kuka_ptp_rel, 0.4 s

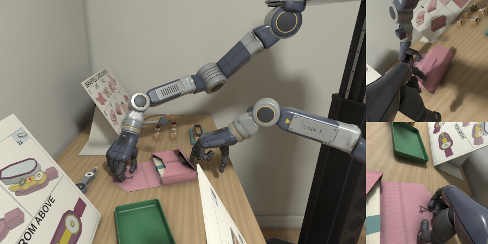R joints 26 50 -60 40 74 -50 -55, 626 -168 -3, 0 0 -100, 65 76 0, 15, tips 17 26 106, 17 68 107, 6 43 75, -10 40 67, -22 39 60. L joints -31 2 -11 99 -5 -55 7, 399 -77 55, 13 -10 -99, -79 59 -17, 53, tips 15 0 125, 16 -93 125, 6 -44 74, -10 -40 66, -21 -39 59. Torso joints 643. Base. Camera 702 508 430, -33 -88 -35, -94 35 2

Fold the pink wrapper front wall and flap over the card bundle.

R: PTP_REL {A1 -0.09, A2 0.04, A3 0.04, A4 -0.15, A5 0.07, A6 0.01, A7 -0.08}
R: GRIP(14.9)
R: SET_index({index_x 0.0, index_y -0.5, index_z 1.3})
L: PTP_REL {A1 0.46, A2 0.63, A3 0.37, A4 -2.80, A5 0.74, A6 2.22, A7 -0.80}
L: GRIP(54.1)
L: SET_index({index_x -0.9, index_y -0.9, index_z 0.3})
